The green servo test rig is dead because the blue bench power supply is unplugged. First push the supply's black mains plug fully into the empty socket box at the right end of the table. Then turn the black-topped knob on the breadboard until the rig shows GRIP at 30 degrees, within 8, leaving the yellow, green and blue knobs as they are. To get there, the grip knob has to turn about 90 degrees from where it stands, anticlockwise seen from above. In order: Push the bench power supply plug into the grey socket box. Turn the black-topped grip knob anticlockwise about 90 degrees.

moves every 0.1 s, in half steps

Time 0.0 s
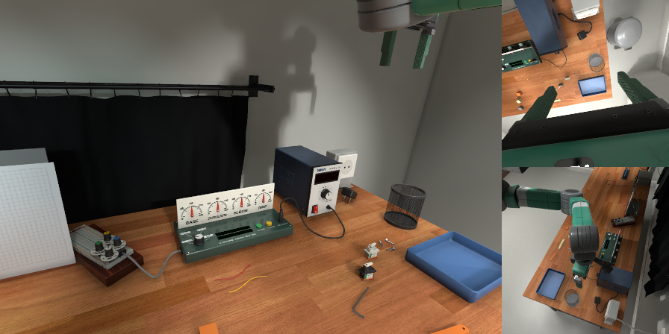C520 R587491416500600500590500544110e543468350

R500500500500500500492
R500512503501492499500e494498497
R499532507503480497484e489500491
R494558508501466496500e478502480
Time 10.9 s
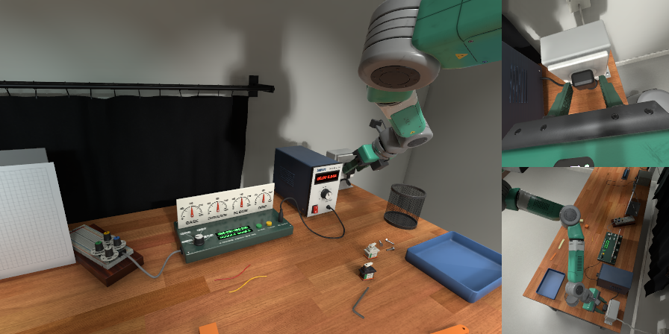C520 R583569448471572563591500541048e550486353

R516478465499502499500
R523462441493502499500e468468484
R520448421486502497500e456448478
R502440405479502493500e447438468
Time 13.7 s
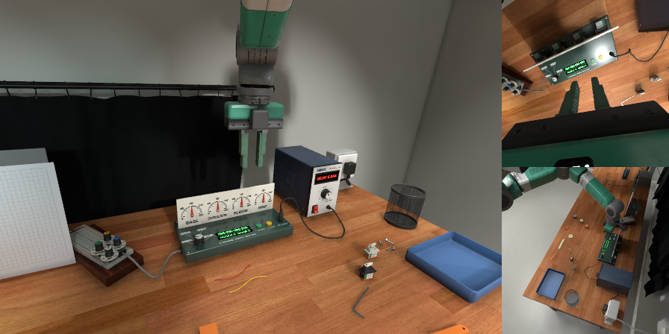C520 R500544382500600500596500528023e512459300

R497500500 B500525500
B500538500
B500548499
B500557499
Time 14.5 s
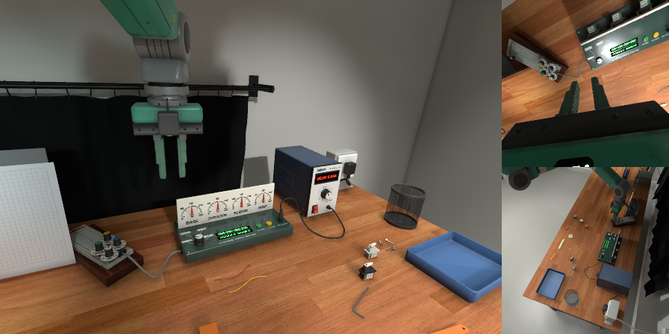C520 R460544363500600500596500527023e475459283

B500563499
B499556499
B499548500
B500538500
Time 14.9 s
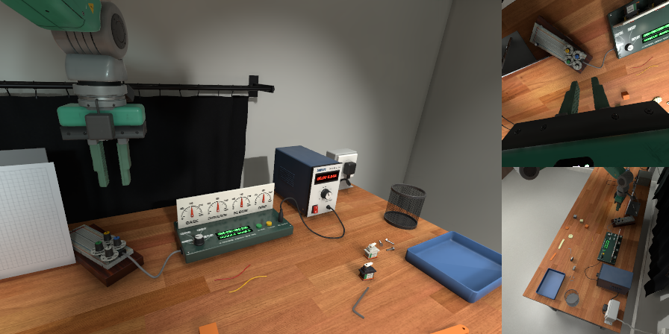C520 R440544353500600500596500527023e454459272

B501526500
B500512500
hold
hold
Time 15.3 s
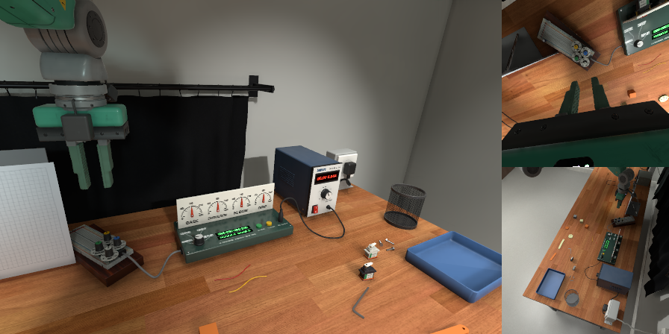C520 R436544351500600500596500527023e448459269

hold
hold
hold
hold
R499528499
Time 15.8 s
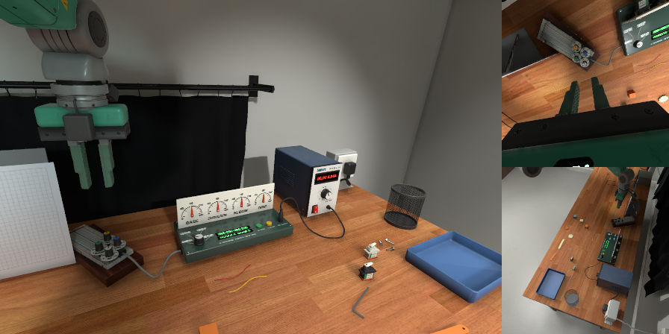C520 R436544351500600500596500527023e448459269

R499560499
R499594499e501554516
R497610500e506562517
R499612499e507568521
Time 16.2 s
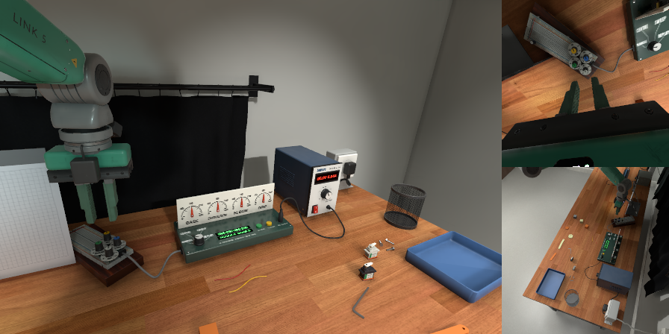C520 R435564351500600500596500527023e448469272

R500600497e510558518
R500574500
R499546501
R499524501
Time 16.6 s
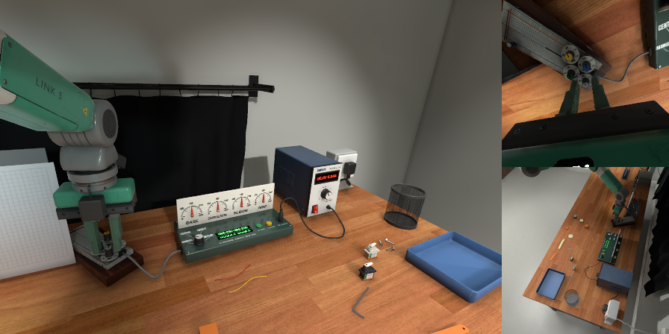C520 R435577351500600500596500527023e450478275

R500510500500500500486
R500504500
R500502500
hold
R500502500500500500497
R500502500500500500497
R500502500500500500497
R500502500500500500505
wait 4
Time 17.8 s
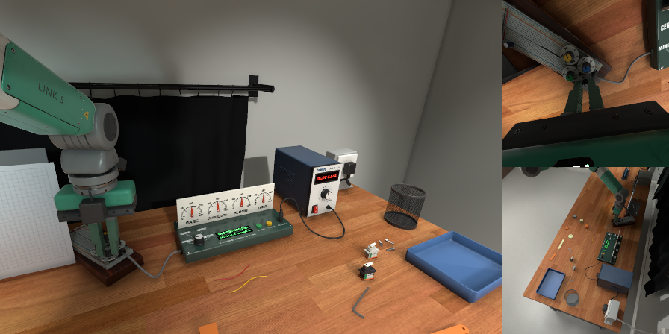C520 R435578351500600500596500527012e451479276

R500502500500478500500
R500502500500452500500
R500502500500422500500e500496500
R500502500500402500500
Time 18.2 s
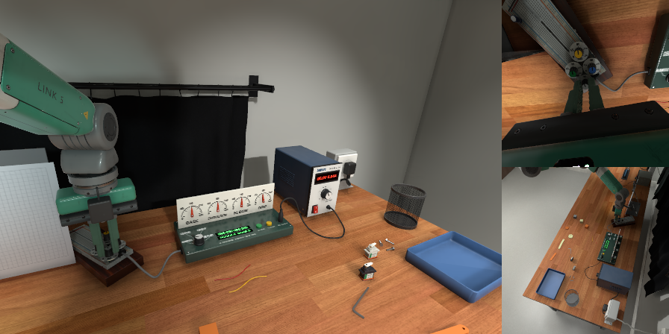C520 R435578351500600500579500562012e450479275

R500502500500392500500
R500502500500388500500e500498503
R500502500500386500500
R500502500500390500500e500494503
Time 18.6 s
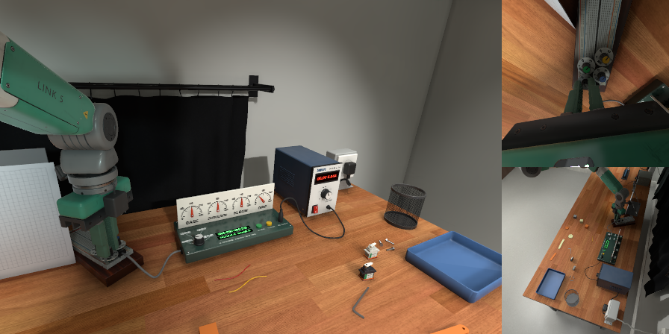C520 R435578351500600500513500599012e450479276

R500502500500408500500
R500502500500432500500
R500502500500462500500
hold
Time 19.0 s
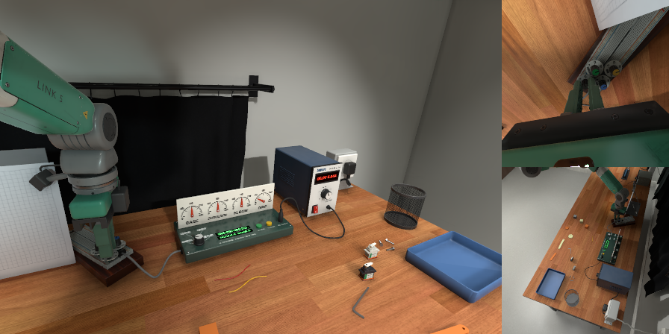C520 R435578351500600500473500596012e450479276

hold
hold
hold
R501502501500498500510
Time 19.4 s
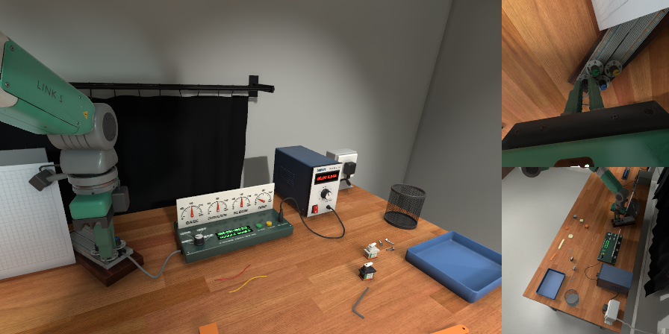C520 R435578351500600500473500596013e450479276

R501502501500498500506
hold
hold
R499490499
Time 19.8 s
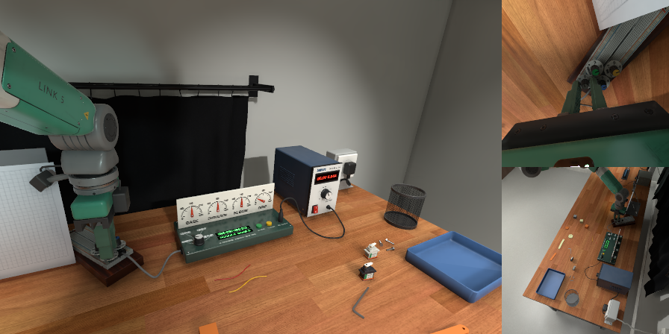C520 R435578351500600500472500596018e450479276

R500474500
R500452497e493462490
R501432496
R504420490
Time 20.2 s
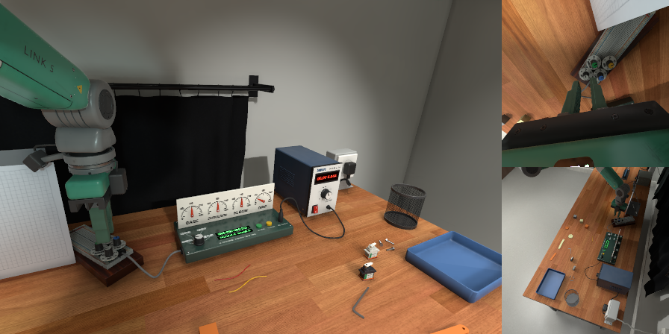C520 R435567350500600500472500596018e449472274

R509422483
R509430480
R507444482e495460477
R507464487e499466487
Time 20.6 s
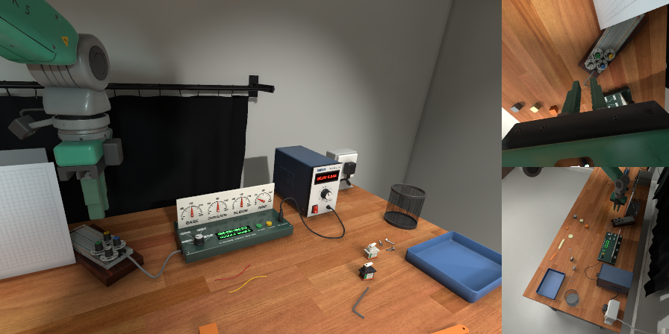C520 R437554347500600500472500596018e447463268

Re500484494
hold
hold
R500500500
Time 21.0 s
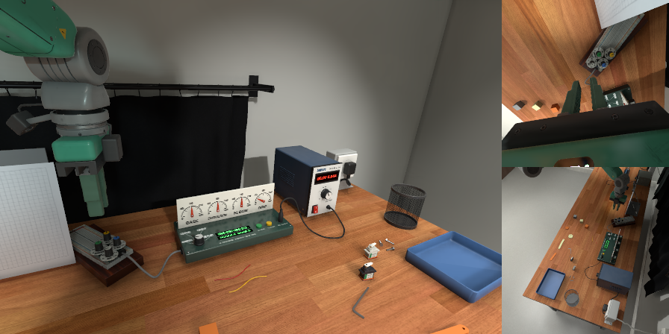C520 R437553346500600500472500596018e447461267

hold
hold
hold
hold
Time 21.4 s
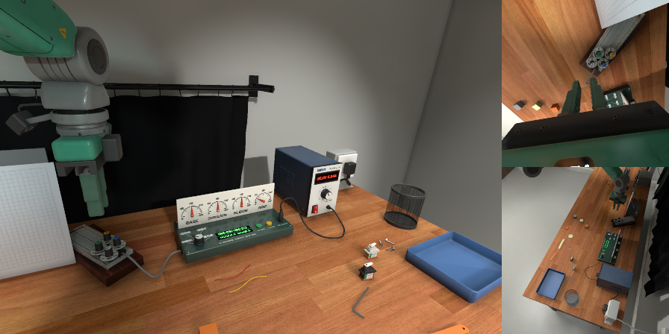C520 R437553346500600500472500596018e447461267

hold
hold
hold
hold
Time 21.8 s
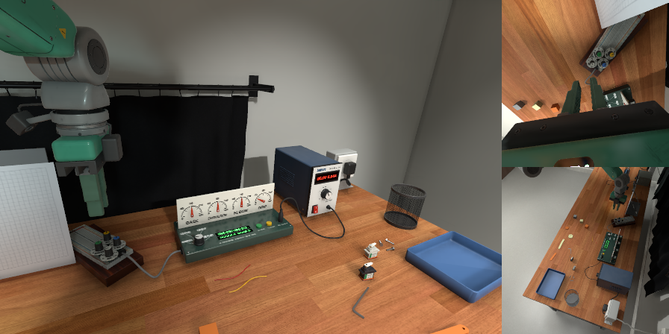C520 R437553346500600500472500596018e447461267

hold
hold
hold
hold
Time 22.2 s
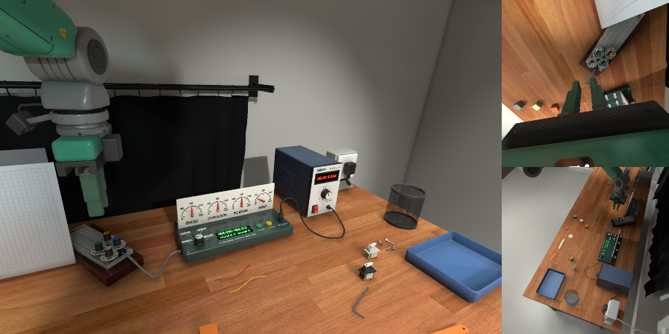C520 R437553346500600500472500596018e447461267

done
